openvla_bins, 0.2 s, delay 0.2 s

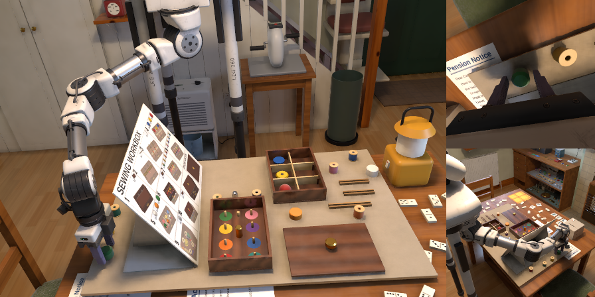R -311 270 982, 9 82 56, 12 -57 81, 52. Base. Camera 789, -9 -82 -56

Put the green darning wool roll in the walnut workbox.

128 128 128 129 128 128 109 128 128 128
